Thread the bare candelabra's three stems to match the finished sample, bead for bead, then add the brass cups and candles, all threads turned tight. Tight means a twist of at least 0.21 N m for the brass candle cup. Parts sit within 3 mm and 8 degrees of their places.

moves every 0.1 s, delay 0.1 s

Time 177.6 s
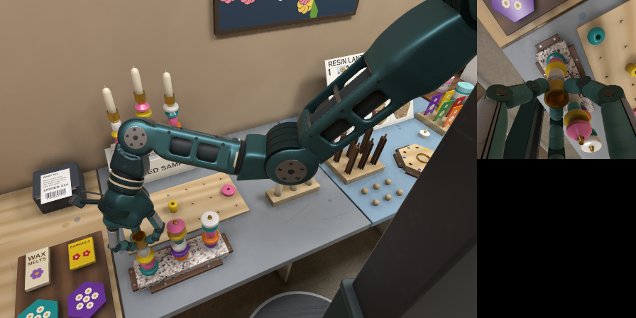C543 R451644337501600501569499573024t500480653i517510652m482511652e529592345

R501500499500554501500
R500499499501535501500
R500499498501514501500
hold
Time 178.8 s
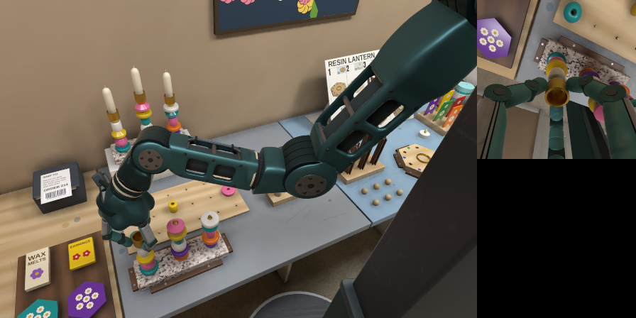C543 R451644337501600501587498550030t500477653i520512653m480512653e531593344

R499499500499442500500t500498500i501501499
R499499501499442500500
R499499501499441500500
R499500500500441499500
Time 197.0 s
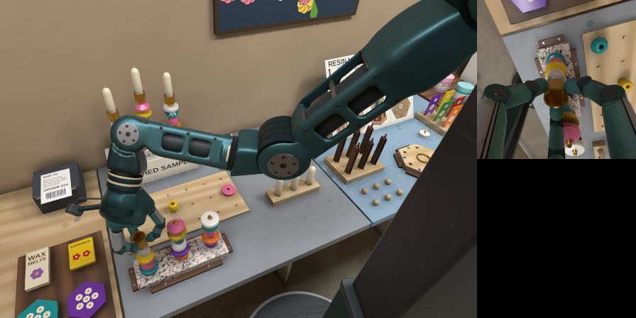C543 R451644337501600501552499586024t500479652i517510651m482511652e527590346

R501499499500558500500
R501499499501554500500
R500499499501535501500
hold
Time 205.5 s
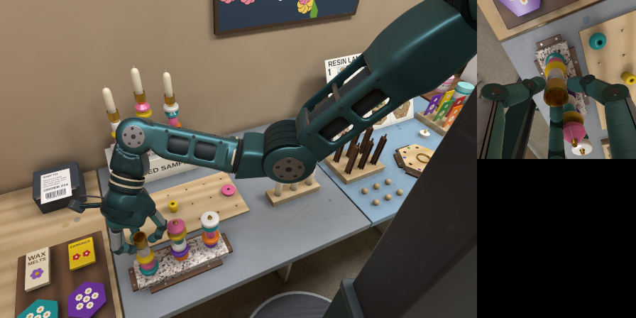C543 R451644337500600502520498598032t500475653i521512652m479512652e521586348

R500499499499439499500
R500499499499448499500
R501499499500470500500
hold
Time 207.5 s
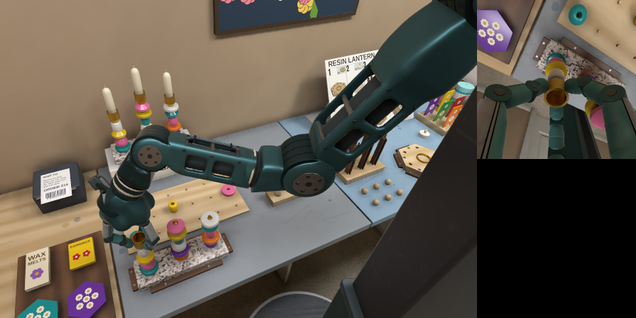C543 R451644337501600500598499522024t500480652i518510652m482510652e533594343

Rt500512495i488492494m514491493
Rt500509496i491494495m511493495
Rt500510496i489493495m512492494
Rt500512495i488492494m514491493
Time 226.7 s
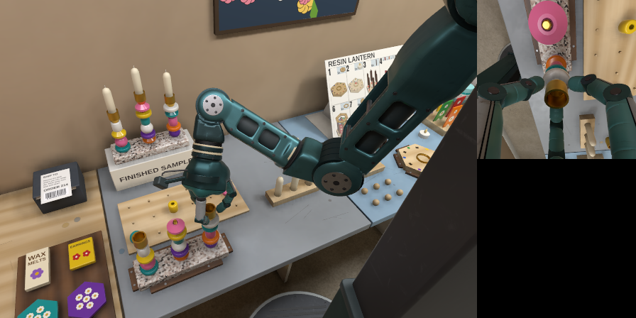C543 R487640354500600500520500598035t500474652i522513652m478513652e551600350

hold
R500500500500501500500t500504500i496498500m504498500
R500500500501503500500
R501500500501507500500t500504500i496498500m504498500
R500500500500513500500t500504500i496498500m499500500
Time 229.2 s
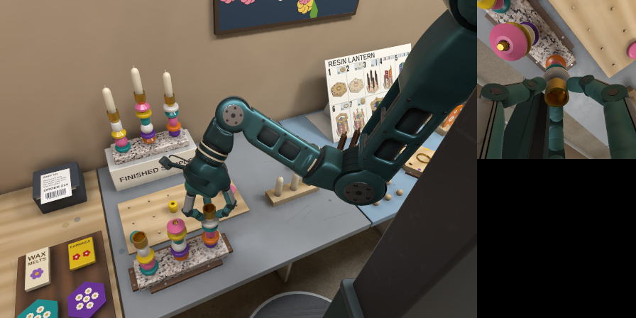C543 R487640354500600502548499587031t500476652i520512652m479512653e556602349

R500500500499466499500t500499500
hold
R500500500500498500500
hold
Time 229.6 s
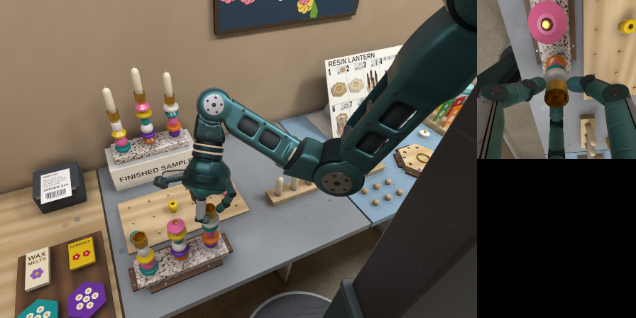C543 R487640354500600501520499598032t500476652i521512652m479512653e551600350

hold
R500500500500502499500t500502500i498499500m503498500
R500500500500504499500t500504500i496498500m505497500
R500500500500507500500t500504500
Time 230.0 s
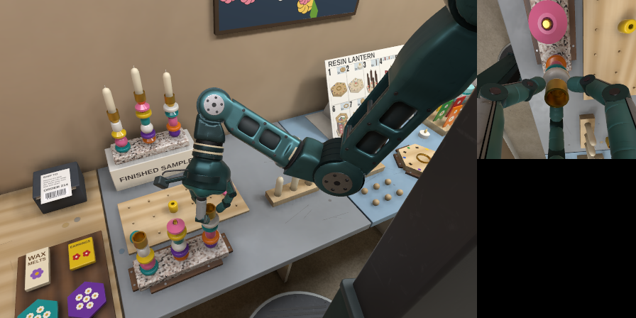C543 R487640354500600501522499598031t500476652i520512652m480512653e551600350

R500500500500513500500t500504500i496498500m500500499
R501500500500530500500t500501500i498499499m504497498
R500500500501547500500t500505497i492496496m510494495
R501500500501555500500t500509496i488493494m515492494
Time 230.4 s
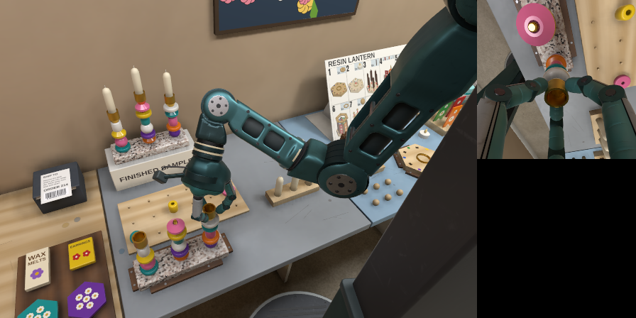C543 R487640354501600501559499581026t500479652i518511652m481511653e557602348

R501500500500557501500t500510496i487493494m515491493
R500500500500558501500t500511496i486492493m516491493
R500500500500554501500t500511495i485492492m516491492
R500499500501534501500
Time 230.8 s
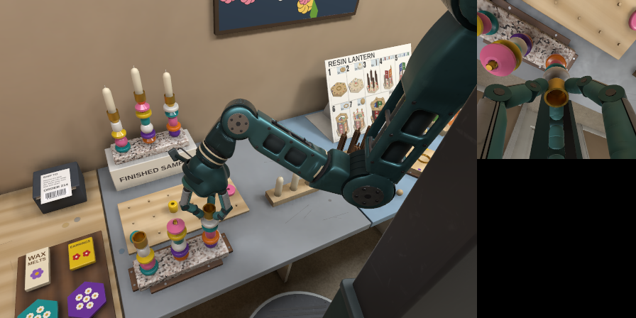C543 R487640354502600499598499521025t500480652i518510652m482510653e566603344

R500499500501513501500
Rt500509496i488493494m513492493
Rt500507497i490494495m511493495
hold
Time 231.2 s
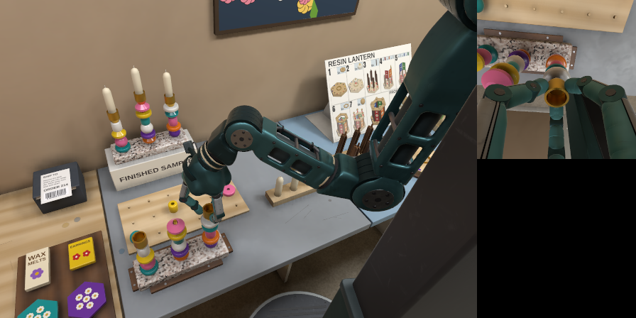C543 R488640354500600500600500501025t500479652i518510652m482511653e567603344

hold
R500500500500498500500t500504499i495497498m506497498
R500500500500496500500t500501500i499500500m501500500
R500500500500493500500t500499500i501500500m499500500
R500500500500487499500t500498500i501501500m499501500
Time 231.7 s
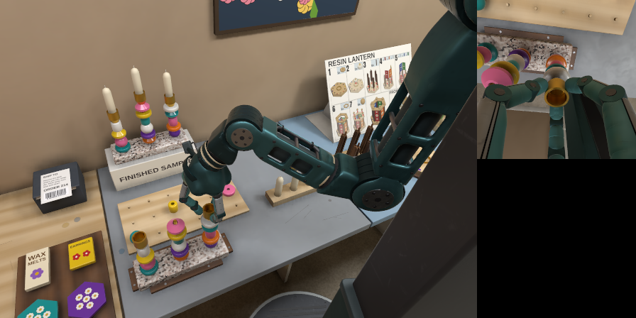C543 R488640354501600500600499509028t500478653i519511653m480511653e566603344

R500500500500470499500t500498499i502501499m498501499
R500500500500454500500
R500500500500445500500
R500500500500443500500m499501500
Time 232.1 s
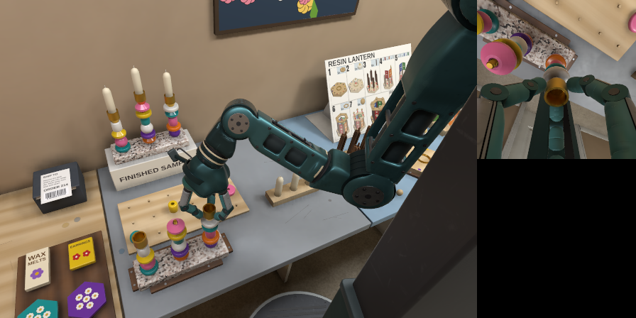C543 R488640354501600501580499560031t500476652i521512652m479512652e561603346

R499500500499442500500
R499500500499446500500t500499501i501500501
R499500501499466500500
R500500500500487499500
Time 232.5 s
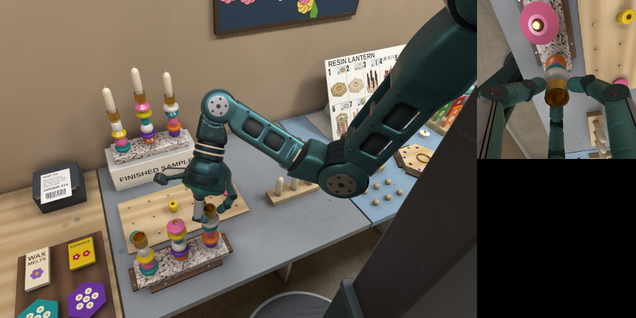C543 R487640354500600501522500598033t500476652i521512652m479512653e551600350

hold
R501499500
Rt500503500i497498500m503499500
R500500500500502500500t500505500i495497500m504497500
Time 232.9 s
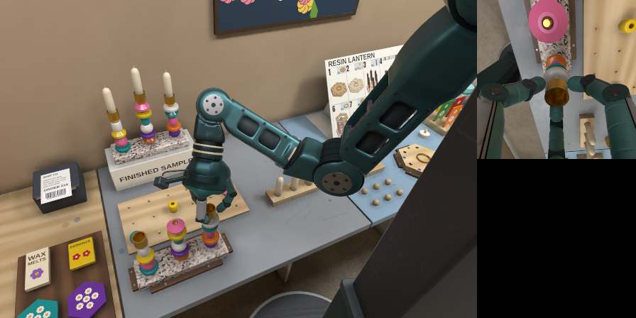C543 R488640354500600501520499598032t500476653i521512653m479512653e551600350

R499500500500504500500t500505500
R500500500500507500500t500503500i495497500m502499500
R500500500500513500500t500504498i494497497m506497497
R500501500500530500500t500509496i489494494m512493494
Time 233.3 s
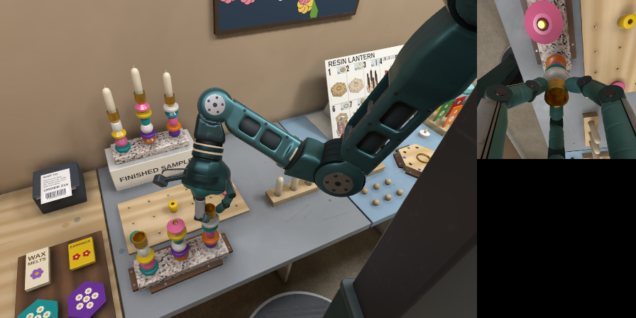C543 R487640354501600501535499594026t500479653i518510653m481511653e552601350

R501501500500547500500t500513494i484491491m517490491
R501500500500555501500m516491492
R501500500501557501500
R501500500501557500500
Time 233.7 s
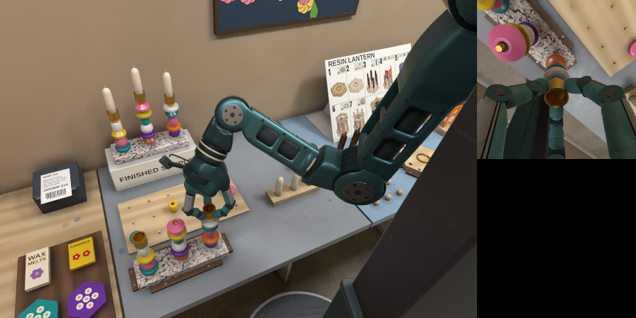C543 R487640354501600500587499550024t500480652i517510652m482510652e562603346

R500500500500553500500
R500500500500534501500
R500499499501514501500
hold
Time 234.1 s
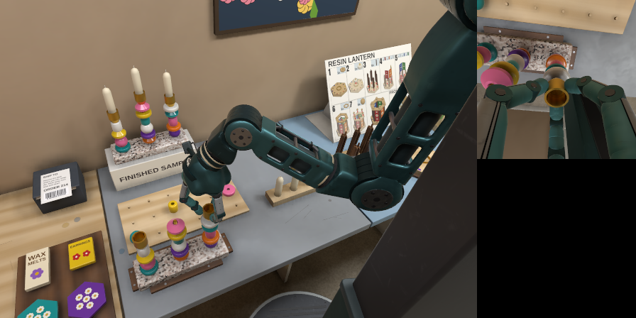C543 R487640354501600500600499501024t500480652i518510652m482510652e566603344

hold
R500500500500498500500t500509496i489494494m511493494
R500500500500496500500t500503499i496498499m504498499
R500500500500493500500t500499500i501500500m499500500
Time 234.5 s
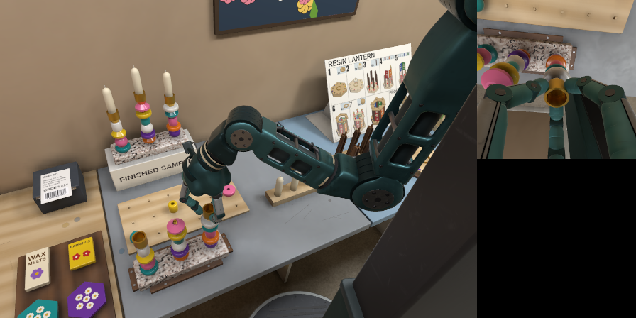C543 R487640354501600500600499504026t500479653i518511653m481511653e566603344

R500500500500487500500t500499500i501501500
R500500500500470499500t500498500i501501500m499501500
R500500500500453499500t500498500i502501500m498501500
R500500500500445500500
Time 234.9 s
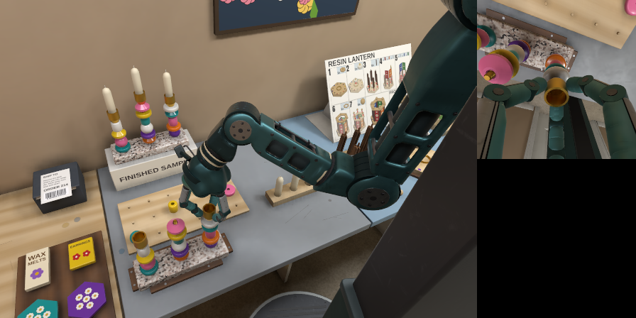C543 R488640354502600501590498543030t500477653i520512653m480512653e563603345

R500500500499443500500
R499500500499443500500t500499500
R499500501500446500500
R500500501500466500500
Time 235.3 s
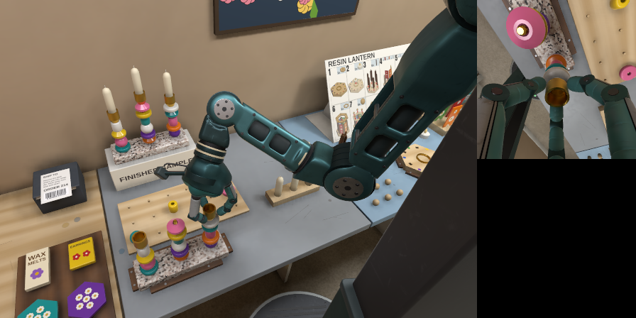C543 R488640354500600501531499595032t500476653i521512653m479512653e553601350

R500499500499487500500
hold
hold
hold
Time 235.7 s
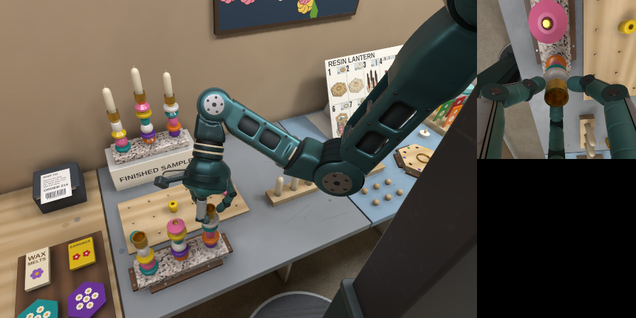C543 R488640354500600500520500598032t500475653i521512653m479512653e551600350

hold
R499501500500502499500t500506500i495497500m505497500
R500501500500504500500
R500500500500507500500t500506500i494497500
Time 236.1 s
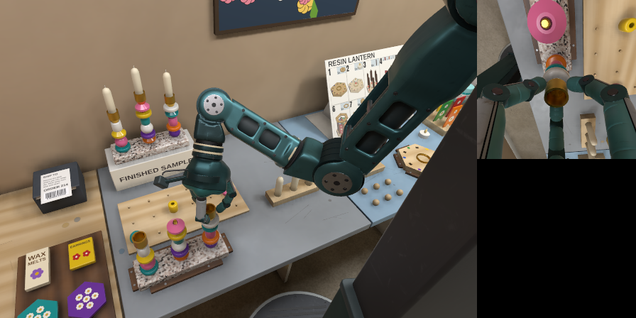C543 R487640354500600500523500597027t500479653i519511653m480511653e551600350

R500500500501513500500t500503498i496498498m504498498
R500500500501530500500t500507496i491495495m510495495
R501500500500547500500t500510495i488493493m513493493
R501500500500555500500
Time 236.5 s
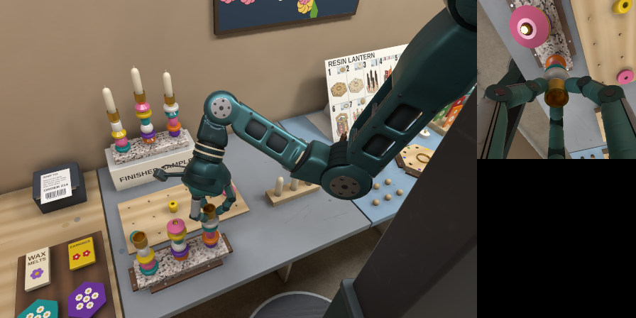C543 R487640354501600501560499580025t500479652i518510653m481511653e557602348

R501500500500557501500t500511495i486492493m514492493
R501499500501557501500t500512495i485491492m515491493
R500499500501553501500t500513495m515491492
R500499499500534501500
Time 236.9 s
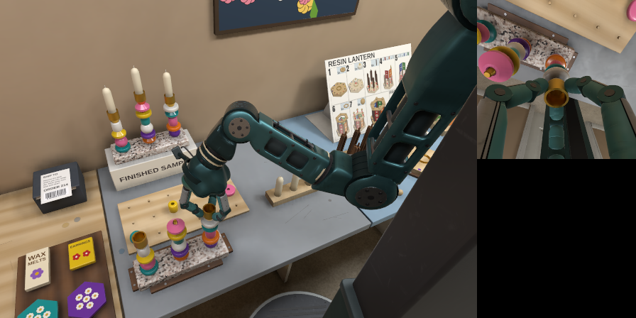C543 R487640354502600500599499512024t500480652i518510653m482511652e566603344

R500499499500513501500
hold
Rt500510495i486492493m513492493
Rt500506497i491495496m508495496
R500499500500499500500t500502499i497498499m503498499
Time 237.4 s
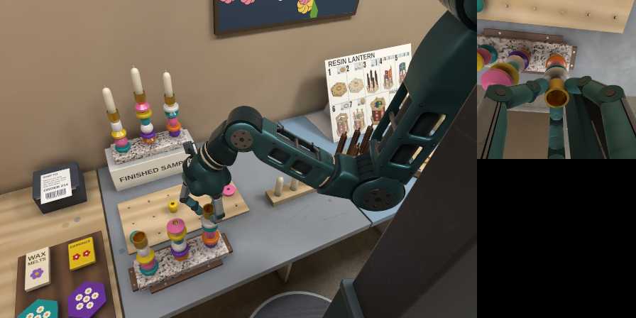C543 R487640354501600500600499501025t500479652i518510653m482511652e567603344

R500499500500497500500t500499500i501500500m499500500
R500499500500493500500t500499500
R500500500500487500500t500499500i501501500m499501500
R500500500500470499500t500498500i502501500m498501500
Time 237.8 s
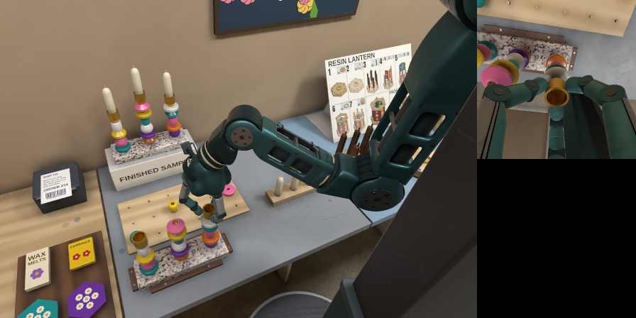C543 R488640354501600500599499516029t500478653i520511653m480512653e566603344

R500500500500453499500t500497500m497501500
R499500500500444500500m499501500
R499500500500443500500
R500500501500443500500i501500499
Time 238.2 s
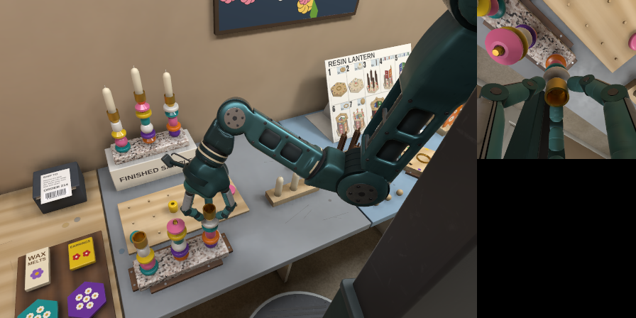C543 R487640354501600501566498575033t500475653i521512653m478513653e559602347

R500499501499446500500
R500499500499466500500
R500500500499487499500
R500500500500498499500
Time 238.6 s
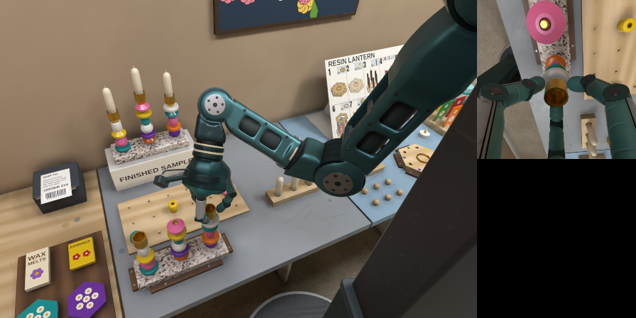C543 R487640354500600501520500598033t500475653i522512652m478512653e551600350

hold
Rt500504500i498499500m503498500
R500500500500502500500t500506500i496498500m505497500
R500501500500504500500
